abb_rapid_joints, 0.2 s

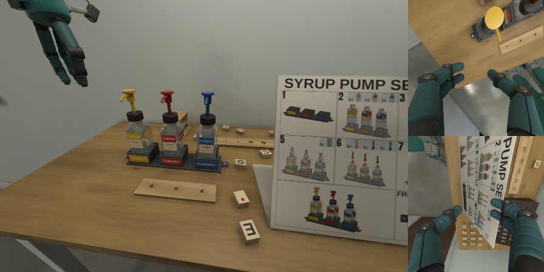R joints 86 84 -54 103 103 -102 38, 442 -334 317, 1 1 -100, 100 7 1, 52, tips 0 -35 145, 12 34 147, -12 34 146. L joints 85 78 -60 100 -83 96 -76, 476 319 261, 2 1 -100, -47 -88 -2, 42, tips 0 30 145, 12 -30 147, -12 -29 147. Torso joints 471. Base. Head 7 29. Camera 198 11 288, 87 11 -48, 12 -99 0
T_ROB_R: MoveAbsJ [86.1,84.0,-53.7,103.3,102.9,-101.5,38.2], vmax, fine, tool0;
T_ROB_R: g_MoveTo 52.0;
T_ROB_R: Set_thumb [0.0,-35.1,145.3];
T_ROB_R: Set_index [11.5,34.1,146.5];
T_ROB_R: Set_middle [-11.5,33.9,146.2];
T_ROB_L: MoveAbsJ [85.1,77.5,-60.1,99.6,-83.4,95.7,-76.1], vmax, fine, tool0;
T_ROB_L: g_MoveTo 42.0;
T_ROB_L: Set_thumb [0.0,29.7,145.5];
T_ROB_L: Set_index [11.5,-29.6,146.8];
T_ROB_L: Set_middle [-11.5,-29.2,146.6];
Set_torso [470.5];
Set_base [0.0,0.0,0.0];
Set_head [6.9,28.5];

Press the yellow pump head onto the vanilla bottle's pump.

T_ROB_R: MoveAbsJ [86.0,83.8,-53.8,103.1,102.7,-101.5,38.1], vmax, fine, tool0;
T_ROB_R: g_MoveTo 52.6;
T_ROB_R: Set_thumb [0.0,-35.3,145.3];
T_ROB_R: Set_index [11.5,34.4,146.6];
T_ROB_R: Set_middle [-11.5,34.3,146.3];
T_ROB_L: MoveAbsJ [82.3,83.7,-59.4,103.2,-80.9,94.2,-78.6], vmax, fine, tool0;
T_ROB_L: g_MoveTo 42.9;
T_ROB_L: Set_thumb [0.0,30.2,145.1];
T_ROB_L: Set_index [11.5,-29.7,146.7];
T_ROB_L: Set_middle [-11.5,-30.2,146.5];
Set_base [0.1,0.0,0.0];
